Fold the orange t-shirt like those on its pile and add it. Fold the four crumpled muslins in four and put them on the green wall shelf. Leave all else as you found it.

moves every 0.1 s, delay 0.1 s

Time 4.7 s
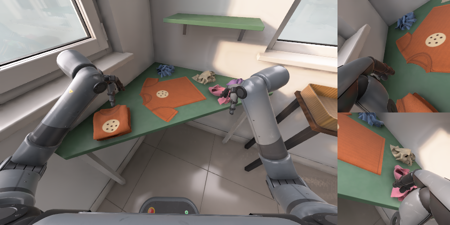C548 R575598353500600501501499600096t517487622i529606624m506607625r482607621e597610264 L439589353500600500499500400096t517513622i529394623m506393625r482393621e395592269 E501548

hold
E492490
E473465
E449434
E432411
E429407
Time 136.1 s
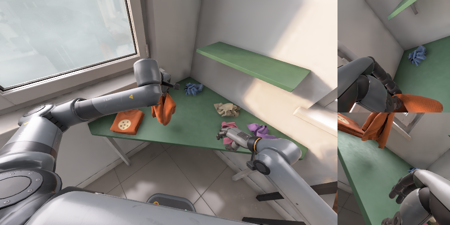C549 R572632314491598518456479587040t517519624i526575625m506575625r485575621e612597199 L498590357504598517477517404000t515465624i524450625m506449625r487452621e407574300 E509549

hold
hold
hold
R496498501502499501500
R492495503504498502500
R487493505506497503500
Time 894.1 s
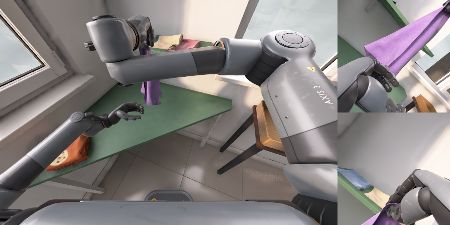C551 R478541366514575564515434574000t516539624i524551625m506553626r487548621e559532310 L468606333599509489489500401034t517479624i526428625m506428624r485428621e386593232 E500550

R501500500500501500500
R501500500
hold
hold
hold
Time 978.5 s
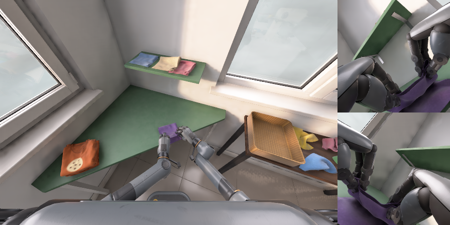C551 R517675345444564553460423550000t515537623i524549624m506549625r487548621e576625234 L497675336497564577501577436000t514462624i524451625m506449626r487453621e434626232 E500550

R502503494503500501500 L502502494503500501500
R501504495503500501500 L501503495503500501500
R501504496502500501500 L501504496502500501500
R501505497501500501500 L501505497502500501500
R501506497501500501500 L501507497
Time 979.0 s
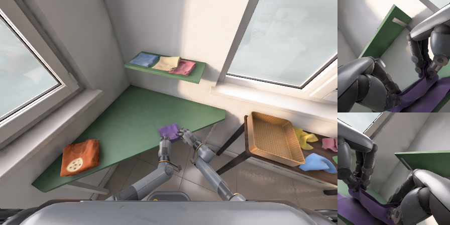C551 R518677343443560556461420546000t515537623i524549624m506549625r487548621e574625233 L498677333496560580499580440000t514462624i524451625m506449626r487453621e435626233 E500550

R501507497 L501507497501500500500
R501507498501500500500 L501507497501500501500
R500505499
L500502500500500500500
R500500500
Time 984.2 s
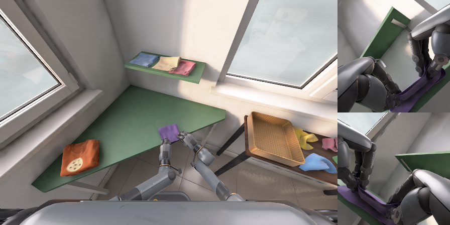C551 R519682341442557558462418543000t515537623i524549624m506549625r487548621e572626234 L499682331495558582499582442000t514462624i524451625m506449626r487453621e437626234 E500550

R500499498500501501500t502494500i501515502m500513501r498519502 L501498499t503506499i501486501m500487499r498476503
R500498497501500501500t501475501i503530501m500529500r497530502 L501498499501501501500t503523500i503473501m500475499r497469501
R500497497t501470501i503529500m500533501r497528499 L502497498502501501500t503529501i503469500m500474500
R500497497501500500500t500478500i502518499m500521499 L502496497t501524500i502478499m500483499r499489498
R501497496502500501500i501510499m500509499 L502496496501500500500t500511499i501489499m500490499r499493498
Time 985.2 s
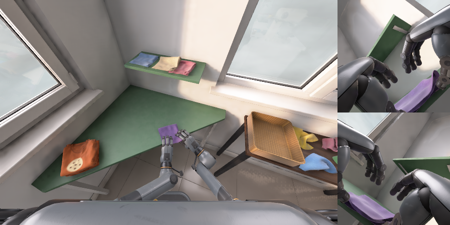C551 R521679336441553560464415540057t517510624i527583625m506583625r484583621e573626229 L501679327495553585496585447056t517490623i527417625m506417624r484417621e438627232 E500550

R502501494501500500500 L504501494501499500500e502500502
R502501493502500501500 L504501494501500500500
R502501494 L504502494502500501500
R502503495501500501500 L503503496502500501500
R502505496502500501500 L504505497502500501500
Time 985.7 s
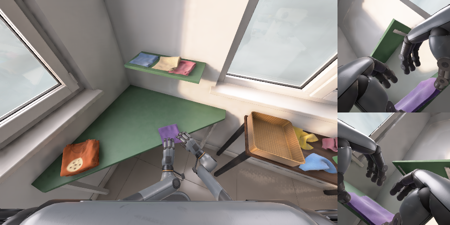C551 R522680333440551562465414538056t517510624i527583625m506583625r484583621e573625227 L503680324494551586496586449056t517490623i527417625m506417624r484417621e440627233 E500550

R502507498503500501500 L503507498502500501500
R501509499 L503509499502500501500
R501511500501500501500 L502510501502500501500
R499511502 L500510503
R498509506 L498509506
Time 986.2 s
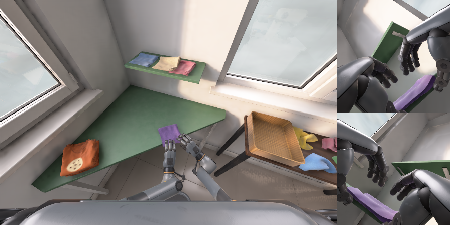C551 R522685333439548563467412535056t517510624i527583625m506583625r484583621e570626232 L504685324493548588494588452056t517490623i527417625m506417624r484417621e445627236 E500550

R496507509 L497507510
R495506511 L496505512
R495503512 L495503512
R495501513 L495501512
R495500513 L495500512
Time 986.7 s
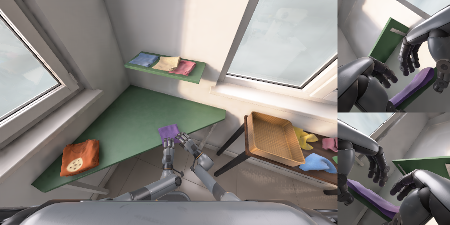C551 R520687339439548563467412535056t517510624i527583625m506583625r484583621e567626240 L502687330493548588494588452056t517490623i527417625m506417624r484417621e447627240 E500550

R495500512 L495500512
R497500508 L497500508
L499500503
hold
hold
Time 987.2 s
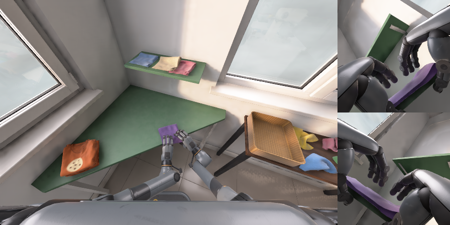C551 R518687342439548563467412535056t517510624i527583625m506583625r484583621e566626243 L501687334493548588494588452056t517490623i527417625m506417624r484417621e446627242 E500550

hold
hold
R499501502501500499500 L499500502
R498501504 L498501504
R498501505 L498501505
R498501504 L499501504
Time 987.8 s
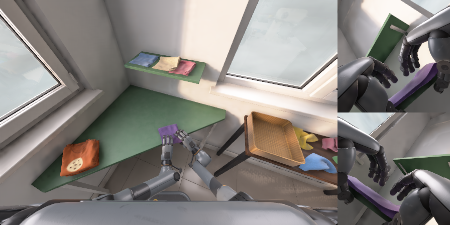C551 R518688343440548564466412534056t517510624i527583625m506583625r484583621e565626245 L500688335493548588494588452056t517490623i527417625m506417624r484417621e447627243 E500550

R499499502 L499499502
R500497500 L500497500
R501496499 L500496499
R500495498 L500495498
R500494499 L500495498
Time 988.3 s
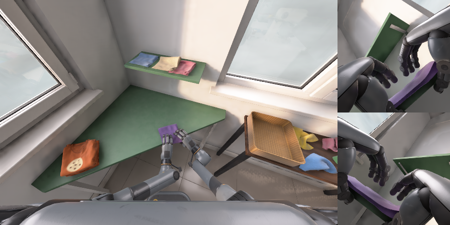C551 R518686344440548564466412534056t517510624i527583625m506583625r484583621e566626244 L500686335493548588494587452056t517490623i527417625m506417624r484417621e445627242 E500550

R501494499 L500495499
R501494499 L501494500
R500494499 L501494500
R500495499 L500494499e494500500
R500495499 L499495499
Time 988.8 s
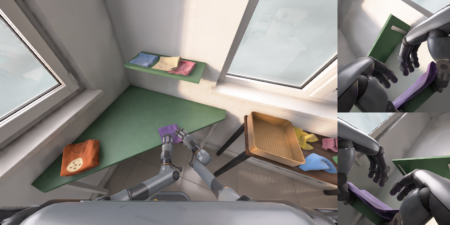C551 R518683343440548564466412534056t517510624i527583625m506583625r484583621e567626241 L500683335493548588494587452056t517490623i527417625m506417624r484417621e443627241 E500550

R500494500 L500494500
R500494500 L501495500
R500495500 L500495499
hold
L500499500
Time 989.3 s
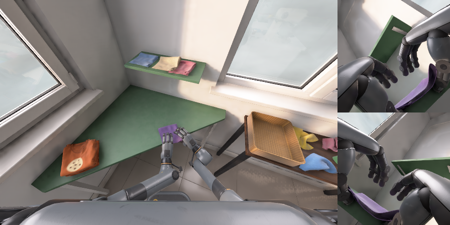C551 R518681343440548564466412534056t517510624i527583625m506583625r484583621e568626239 L500680335493548588494588452056t517490623i527417625m506417624r484417621e441627239 E500550

hold
hold
R501500499t500503500i500497500m500496500r500497500 L500501499t500495500i500503500m500503500r500503500
Rt500504500i500496500m500495500r500495500 L500501499499499499500t500494500i500505500m500505500r500505500
R501501499t500504500i500496500m500495500 L500502499t500494500
R501501499t500504500i500495500m500494500r500495500 L500501499500500500500t500496500i500505500m500505500r500505500
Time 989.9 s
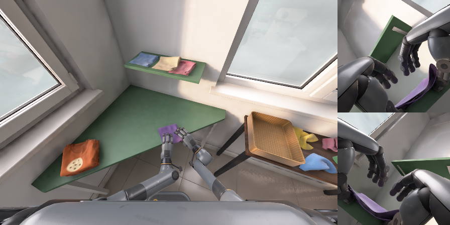C551 R518681343440548564466412534050t517513624i527580625m506580625r484580621e569626238 L500681335493548587495587451049t517486623i527420625m506420624r485421621e442627239 E500550

Rt500504500i500495500m500494500r500495500 L500501498t500496500i500505500m500505500r500505500
R501501499500500501500t500504500i499494500m500494500r500495500 L500501498i500505500m500505500r500505500
R501501499t500504500i499494500m500494500r500495500 L500502498t500497500i500505500m500505500r500505500
R501501499t500504500i499494500m500494500r500494500 Lt500497500i499505500m500505500r500505500
R501501499t500505500i499494500m500494500r500494500 L500501499t500497500i499505500m500505500r500505500
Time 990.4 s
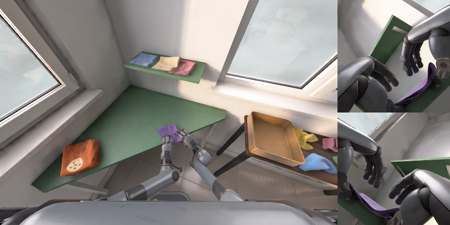C551 R519681342439547564467412534036t517519624i526572625m506571625r485572621e568626239 L500682334493548587495587451036t517481623i526428625m506428624r485428621e442627239 E500550

R502502499t500505500i499494500m500494500r501494500 L499501499t500496500i499505500m500505500r500505500
Rt500505500i499494500m500494500r501494500 L499501498i499506500m500505500r500505500
R501501499t500506500i499494500m500494500r501494500 L500501498t500496500i499506500m500505500r500505500
R501501499t500506500i499493500m500494500r501494500 L500502498t500496500i499506500m500505500r500505500
R501502498t500506500i499493500m500494500r501494500 Lt500496500i499506500m500505500r500505500
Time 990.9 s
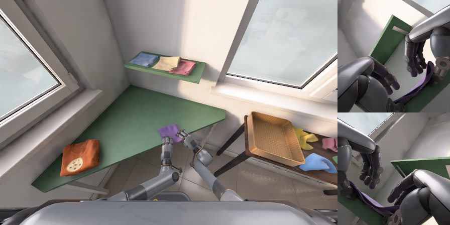C551 R520682342439547564467412534020t517526624i525563625m506561625r486563621e569626239 L500682333493548587495587451023t517476623i525436625m506436625r486435621e442627239 E500550

R501502499t500506499i499493499m500494499r501494500 L500501499t500496500i499506500m500505500r500505500
R501502499t500506499i499493499m500494499r501494500 L500502498t500496500i499506500m500505500r500505500
R501502499t500506500i499494500m500494500r501494499 L500502498t500496500i499506499m500505500r500505500
R501502498i500495500m500495500r501494499 L500502498t499496500i499507499m500505500r500506500
Rt500504500i499494499m500495500r501494500 Lt499495500i499506500m500505500r501506500
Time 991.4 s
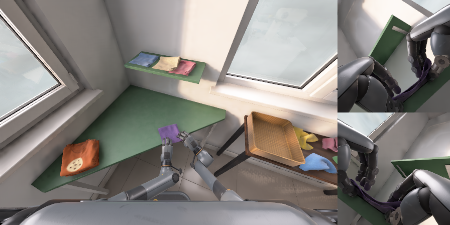C551 R520683341439547564467412534002t517534624i524553625m506552625r487553621e569626239 L500683332493548587495587451009t517470623i524445625m506443625r487443621e443627239 E500550

R501501499t500506500m500495500 L500501499t500495500m500505500r501506500
Rm500496499r500497500 Lt500495500i500504499m500505500r501506500
R500500500t501514496i499492497m500495497 Lt500495500m500505500
Rt503526490i499485494m500491495 L500499500t500493500m500505500
Rt504534485i498480491m500488494r500499500 Lt501493498m500503498
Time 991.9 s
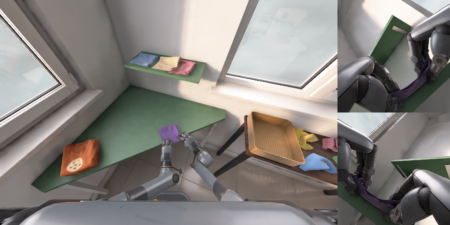C551 R520683341439547564467412534001t517534625i524552625m506551626r487548621e569626239 L500684332493548587495587451001t516467624i524449625m506449626r487452621e443627239 E500550

Lt502481494i499511496m500506496
Lt504471488i499518492m500510494
Lt504468486i498520491m500511494
hold
hold
Re495500499
